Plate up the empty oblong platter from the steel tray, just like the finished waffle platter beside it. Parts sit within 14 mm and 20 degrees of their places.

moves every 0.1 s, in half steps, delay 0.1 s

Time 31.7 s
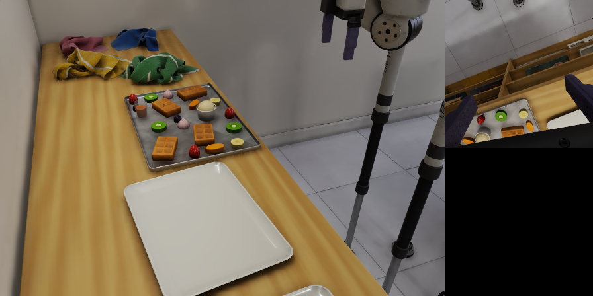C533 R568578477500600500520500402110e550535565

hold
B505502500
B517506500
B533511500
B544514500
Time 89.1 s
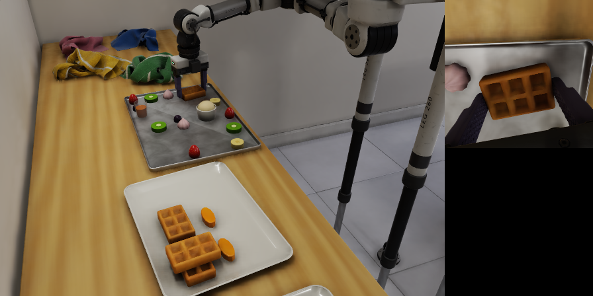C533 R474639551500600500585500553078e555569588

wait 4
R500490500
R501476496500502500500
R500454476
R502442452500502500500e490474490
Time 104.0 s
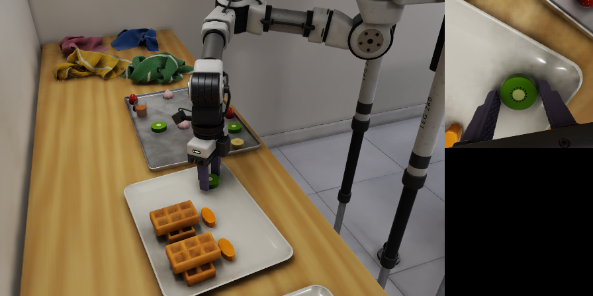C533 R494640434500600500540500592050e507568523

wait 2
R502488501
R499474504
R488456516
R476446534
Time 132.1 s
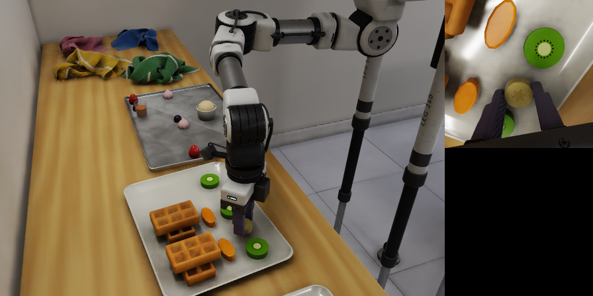C533 R512639396500600501541499591034e508570486

hold
hold
hold
hold
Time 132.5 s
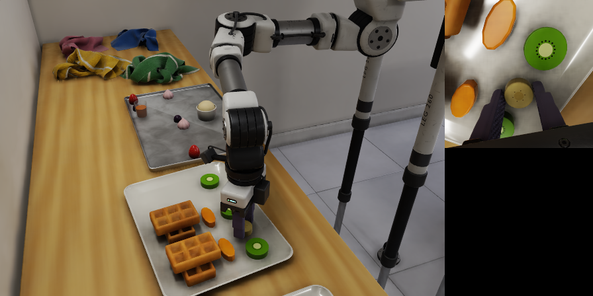C533 R512640396501600500541500591042e508571486

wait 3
R500488500
R500474503
R499452512499502502500
R499438526500506500500e496472529
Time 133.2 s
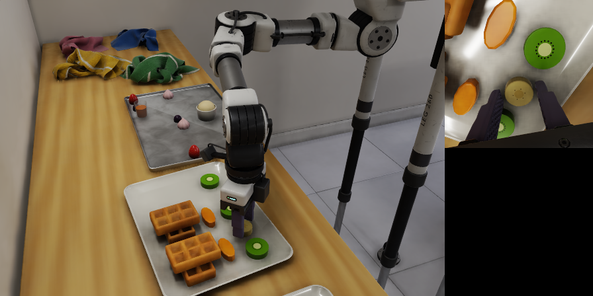C533 R511638396501600500541500591042e508569486

R498440555500510500500e492472556
R497454584500514500503
R497470601500516500500
R497482605500516500500
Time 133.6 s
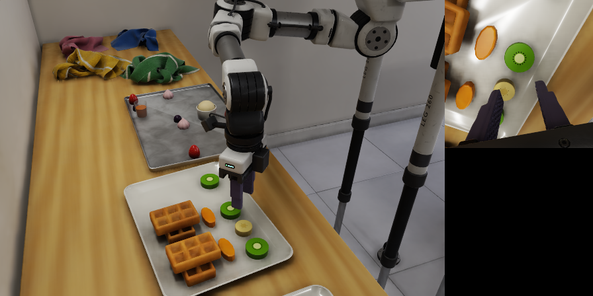C533 R511626409500600499548501588042e506562503

R497494605501514498500
R497500608501514498500
R497504608501516498500
R497508608500516500500e521504605
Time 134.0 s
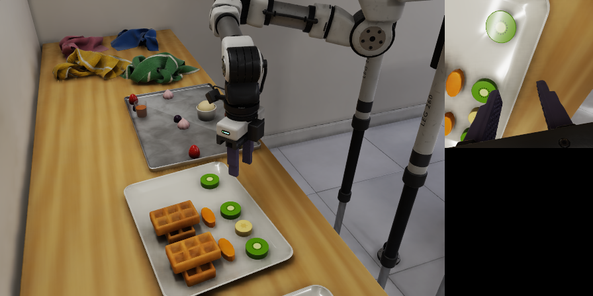C533 R511624428500600499556501583045e507560519

R497512605500514500500
R497516605501514498500
R497518605501516498500
R498522604503516500500
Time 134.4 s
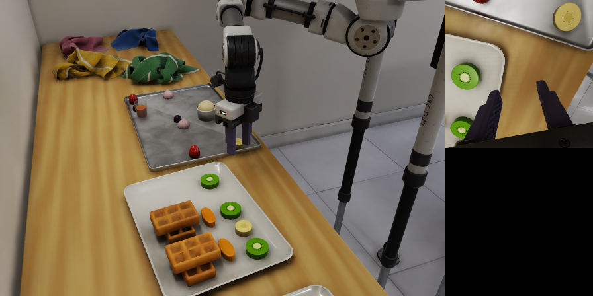C533 R510627450500600499565501576045e513561541

R497526594502514501500
R498528579500514500500
R498526555500512500500
R500522532501510498500
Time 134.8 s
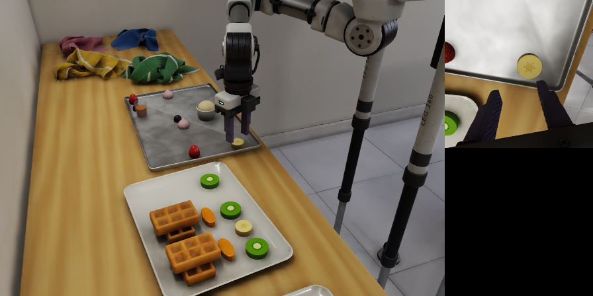C533 R510632470500600499572501569045e523562559

R499514512
hold
R500500500
hold
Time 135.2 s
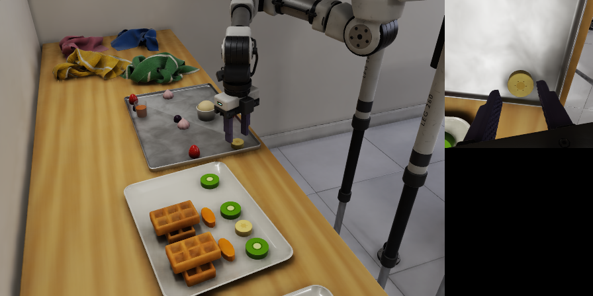C533 R510635474500600500575500566045e525564563

R500502500
R500516500
R500530500
R502530501e497522500
R500520500
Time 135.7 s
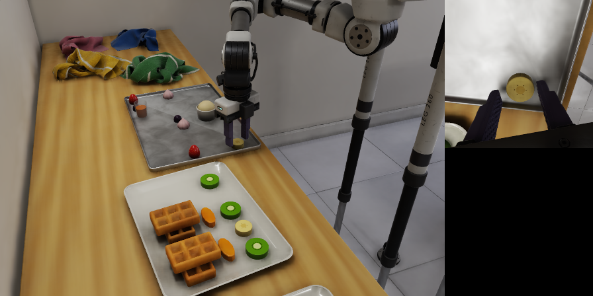C533 R510639474500600500575500566045e525565562

R500510500
hold
hold
R500500500500500500492
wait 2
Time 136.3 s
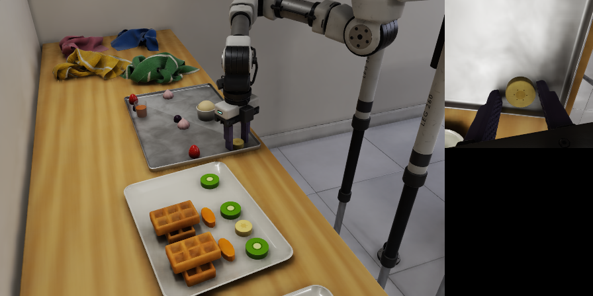C533 R510640474500600500575500566045e524567562

hold
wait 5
R500500500500500500497
hold
R500500500500500500497
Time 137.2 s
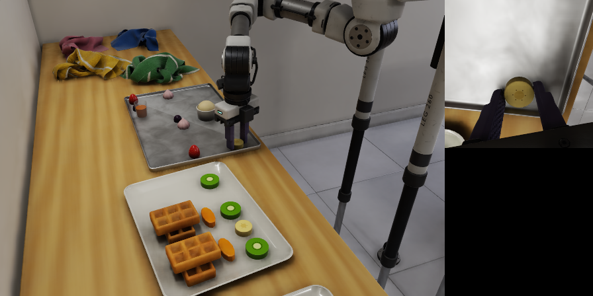C533 R510640474500600500575500566037e524567562

hold
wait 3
R500488500
R500474500
R500462500
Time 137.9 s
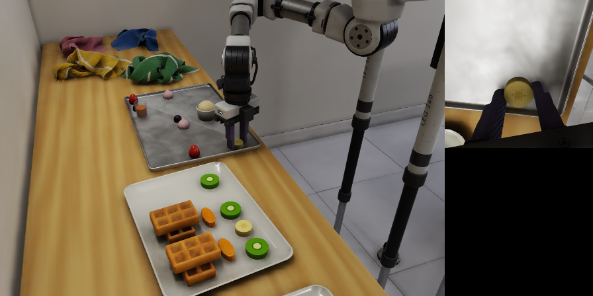C533 R510640474500600500575500566034e524567563

R502460501
R500472500
hold
hold
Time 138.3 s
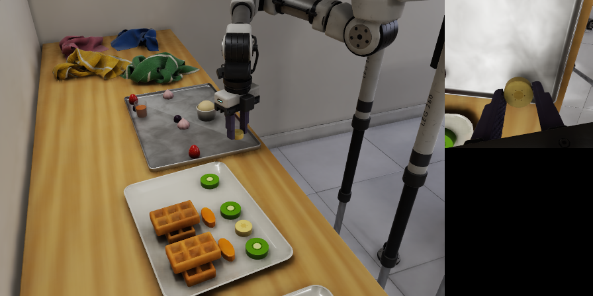C533 R510632474500600500575500566034e525563563

hold
R500488500500496500500
R499476492500492500500
R494468467500490500500
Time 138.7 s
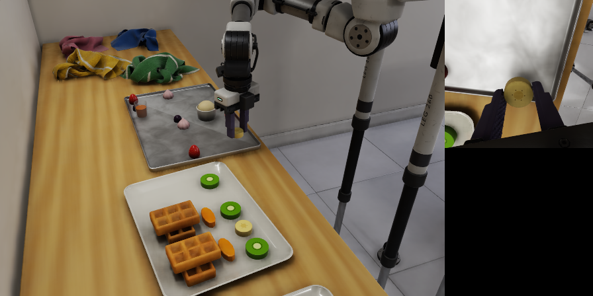C533 R510630474500600500574500568034e525562563

R488470438500486500500
R482480411500484500500
R480492397500484500500
R480504390500484500500
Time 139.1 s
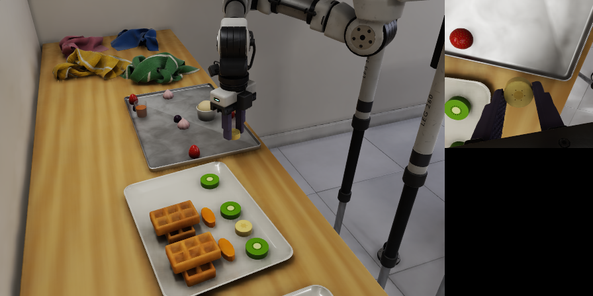C533 R507626460500600500567500574034e519560553

R480512390499484502500e456516393
R480520393499484502500e463522396
R481524396499484502500e471522399
R482530404500484500500e479522402
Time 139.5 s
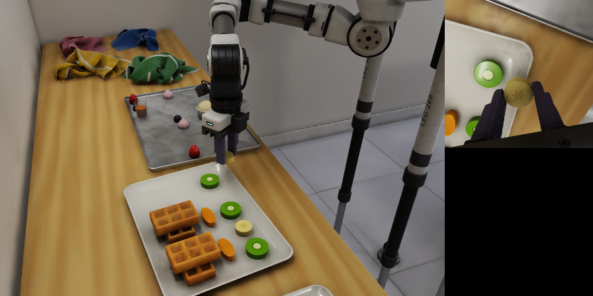C533 R503628438500600500558500581034e509563531

R484534418500484500500e486524416
R488530445499486502500
R492524473499490502500
R497514490
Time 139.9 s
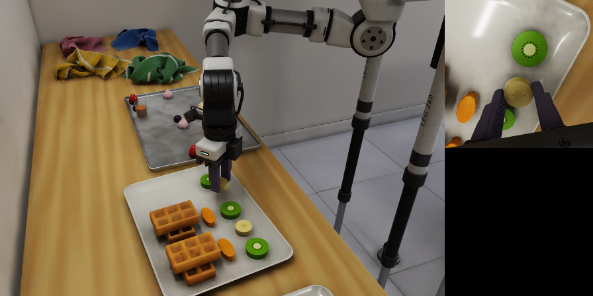C533 R500635423500600500549500587034e505568513

hold
hold
hold
R500514500
R500524497
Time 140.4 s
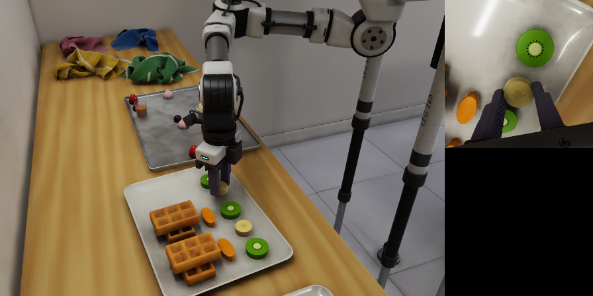C533 R500636422500600500548500588034e505568512

R500524497
R500514497500500500508
R500506500
hold
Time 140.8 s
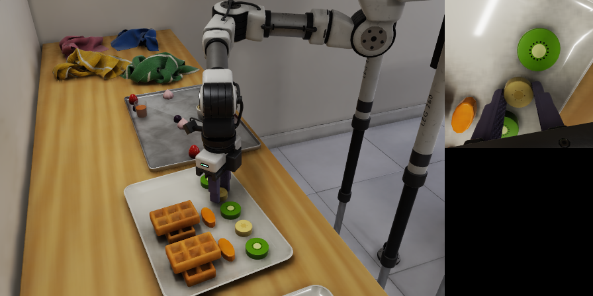C533 R499640422500600500548500588034e505570512

hold
R500500500
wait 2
R500488500
R499474504
R492450519
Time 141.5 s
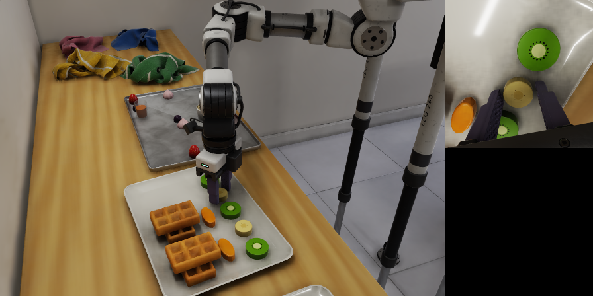C533 R500639422500600500548500587042e505570512

R486436537
R475436563
R468446583500500500492
R462460596
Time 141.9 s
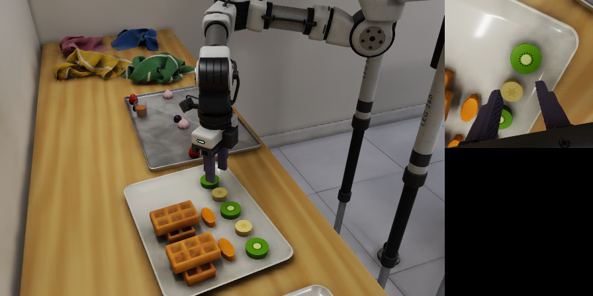C533 R497628429500600500548500588042e507564519

R460470602e524490591
R461480604e527500590
R459488606
R459494606
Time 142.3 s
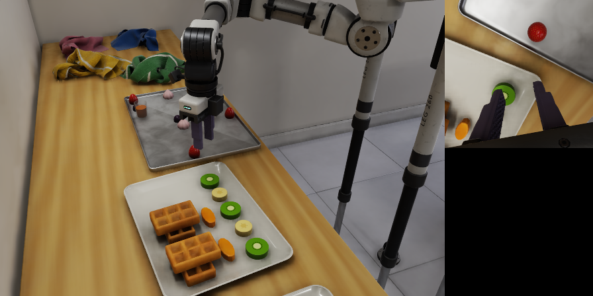C533 R489621450500600500548501588034e512561538

R459500606
R459504606
R459508606
R459512606
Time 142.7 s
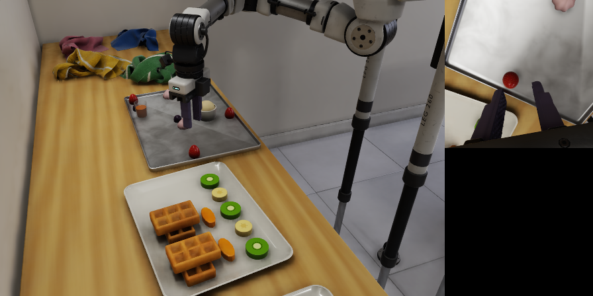C533 R481621472500600500548500588034e519561554

R461516604
R461522604
R461528600e532524542
R465536591
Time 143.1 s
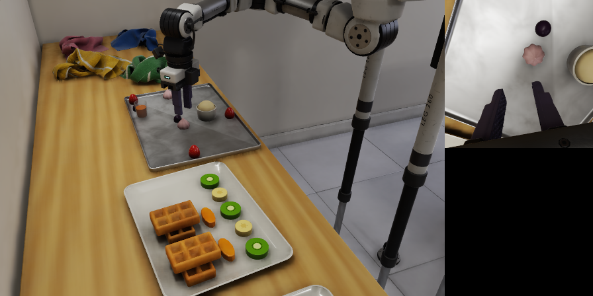C533 R473624493500600500548501588034e528564566

R472542574
R481538548
R491530520
R497518508
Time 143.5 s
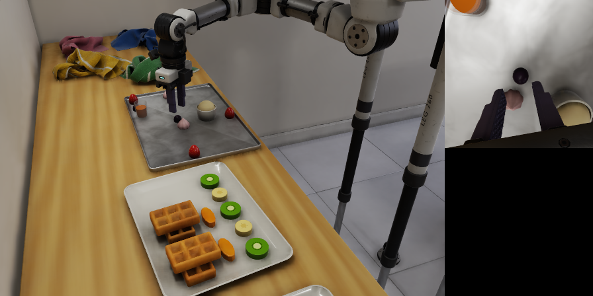C533 R467632509500600500548501588034e532569572

hold
R500500500
hold
hold
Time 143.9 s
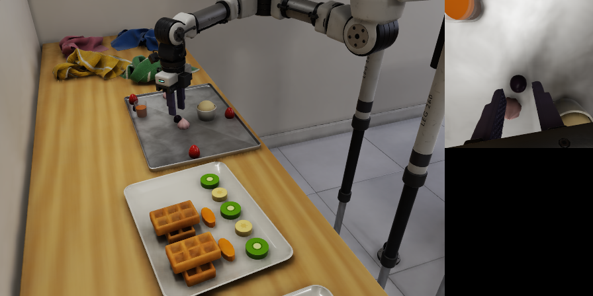C533 R466634510500600500548500588034e533570572

hold
R500506497
R498516496
R500526497
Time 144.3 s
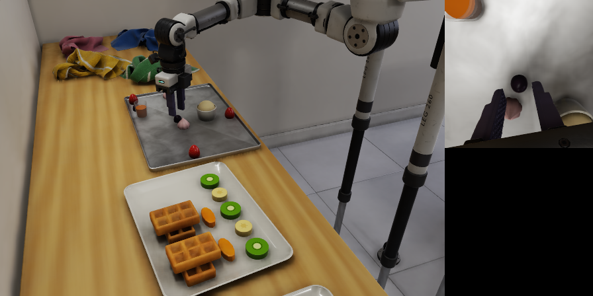C533 R466635509500600500548500588034e532570572

R500530500
R500524500
R500514500
R500506500
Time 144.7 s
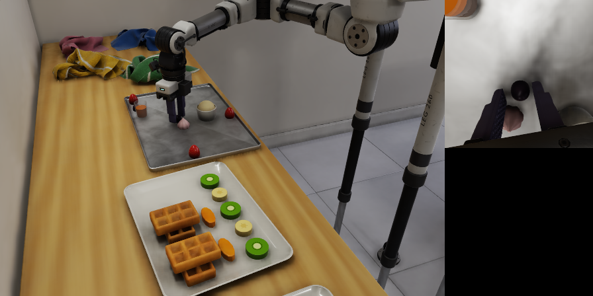C533 R466640509500600500548500588034e532573572

hold
hold
R500500500501500498492
hold
hold
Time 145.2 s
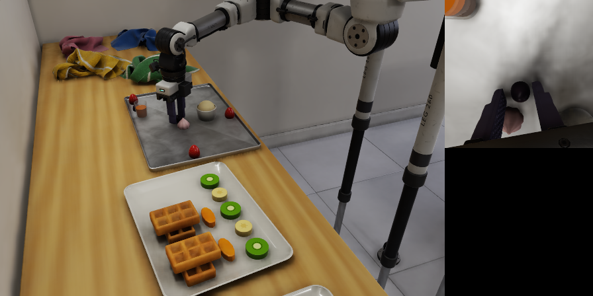C533 R466640509500600500548500588034e532573571

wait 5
R500500500500500500497
R500500500500500500497
hold
R500500500500500500497
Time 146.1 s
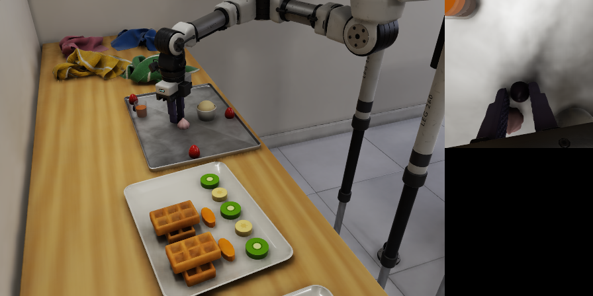C533 R466640509500600500548500588026e531573571

hold
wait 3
R500488500
R500474500
R500460500
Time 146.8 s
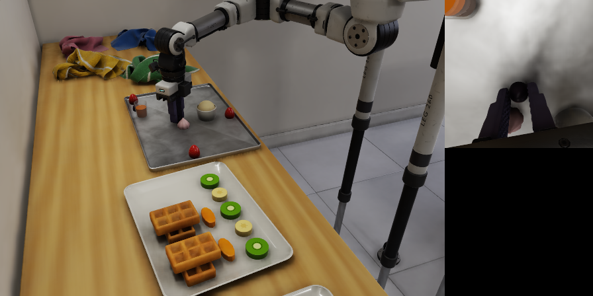C533 R466640509500600500548500588023e531573571

R500460500
R500472500
hold
hold
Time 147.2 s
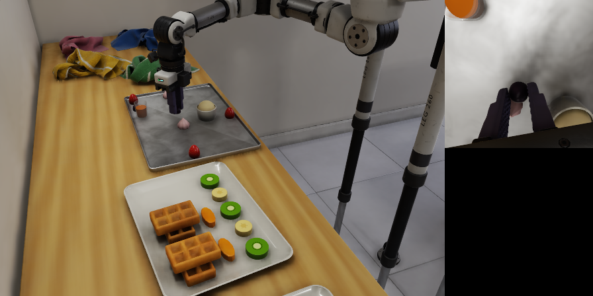C533 R466632509500600500548500588023e532569571

hold
R500490497
R503476490
R513468465
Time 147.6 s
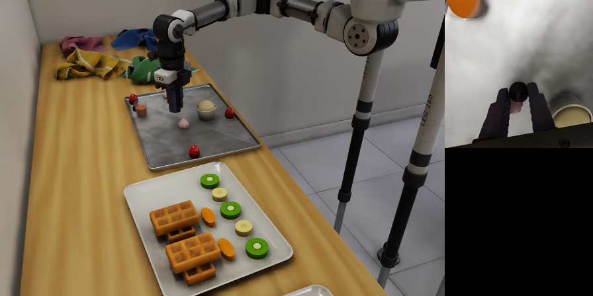C533 R466631509500600500548500588023e532568571

R525468437
R535474409
R540482398
R543490391e461496451
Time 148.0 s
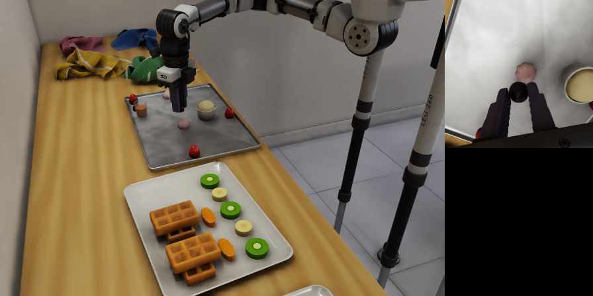C533 R472625494500600500548500588023e528564567

R543494391499500502500e461502448
R543498391e459500440
R543500391
R543504391
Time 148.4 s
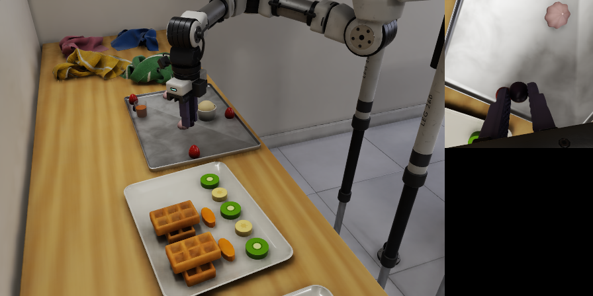C533 R480624472499600500548500588023e520564556

R541506390
R541508390
R543510391
R542514392
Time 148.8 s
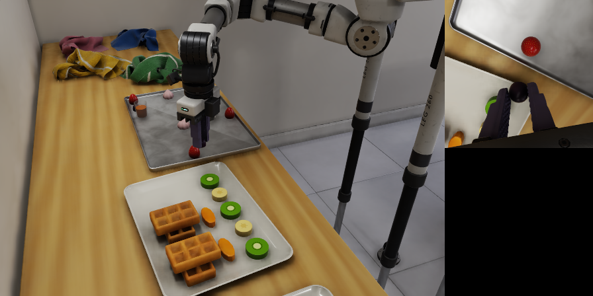C533 R490626447500600501548500588023e510563535

R541516394
R538520402
R536522415
R524522441
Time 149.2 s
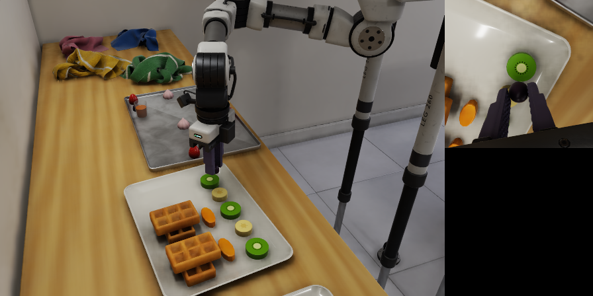C533 R497629428500600501548500588023e507564520

R513518468
R504512488
hold
hold
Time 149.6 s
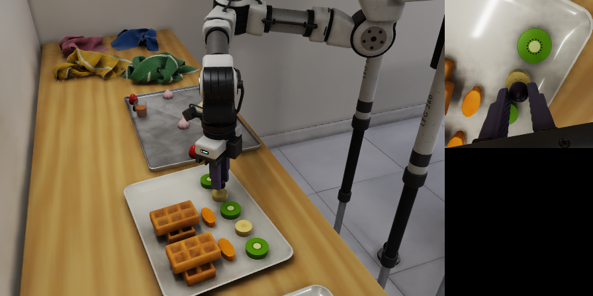C533 R500632422500600500548500588023e506566512

hold
R500512500
R498524499
R500524497
R498514499500498500507
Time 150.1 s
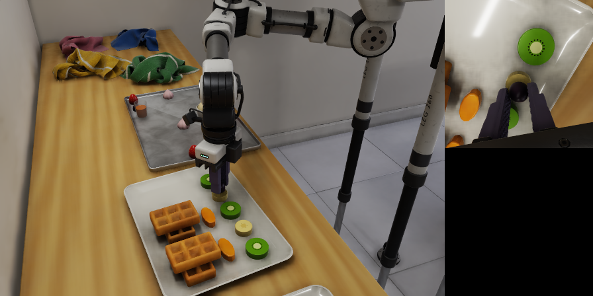C533 R499635422500600500548500588023e505567512

R500506500
hold
hold
hold
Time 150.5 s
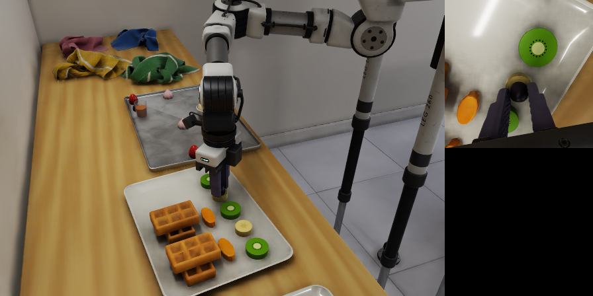C533 R499636422500600500548500588029e505568512

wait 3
R499488502500498500500
R495474507500496500500
R484458526500492500500e503486527
R469450547498490499500e505484548
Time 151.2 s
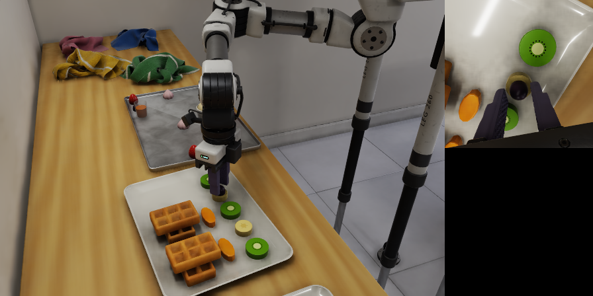C533 R499634422500600500546500589030e506567512

R454452573498488499500e509486567
R443458587500488500500
R440468595500488500500
R437474595500488500500
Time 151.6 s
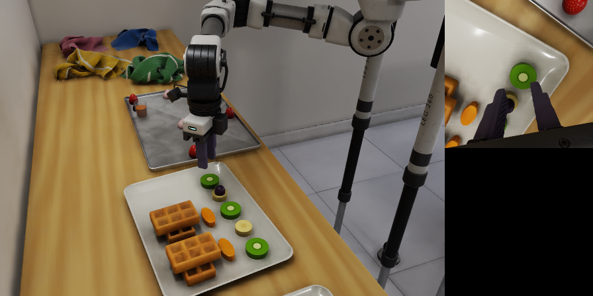C533 R491625435500600499539501592030e508564525

R436480597503488500500
R436484597503488500500
R436486597500488500500
R438490598500488500500
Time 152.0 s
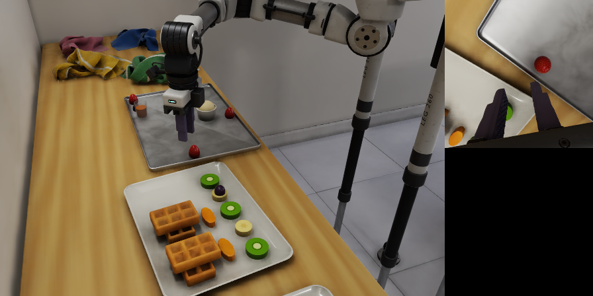C533 R476620458500600500530500595030e513562543

R438492598500488500500
R438494598500488500500
R436496597500488500500e518512537
R436500597502488501500
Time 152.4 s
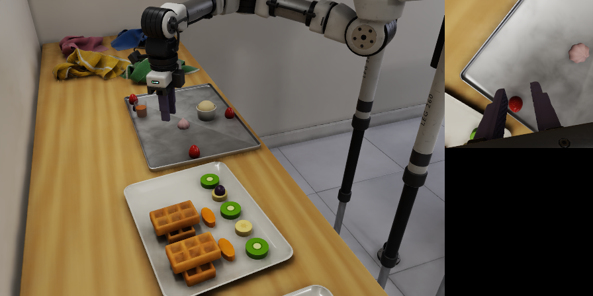C533 R465618476500600499522501597030e517562550

R436502597502488501500
R437502600502488501500
R438506598500488500500
R438510598500488500500
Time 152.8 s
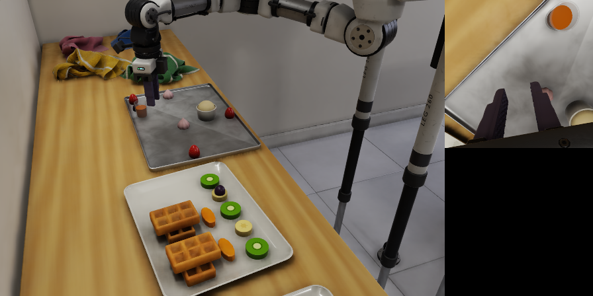C533 R450618498500600500513500599030e520565557

R436514597500488500500
R439518594502488501500
R444524586502488501500
R452530571502488501500
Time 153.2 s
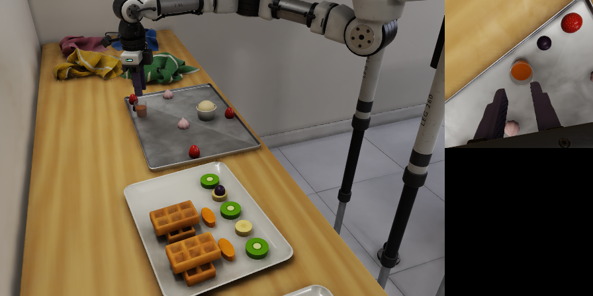C533 R439620516500600499505501600030e520567557

R469532547502490501500
R484528523502492501500
R494514508
hold
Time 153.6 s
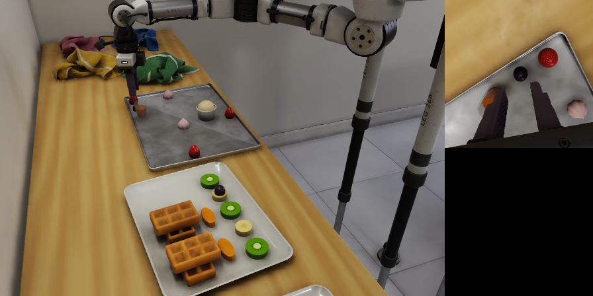C533 R432626527500600500498500600030e519570555

hold
hold
R500516497
R500534497
R500556497
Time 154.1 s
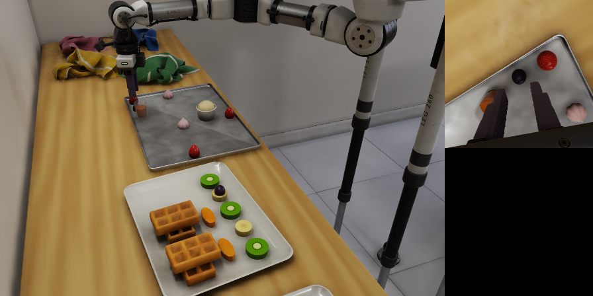C533 R432629527500600500498500600030e518572555

R500564500
R500550500
R500528500
R500510500
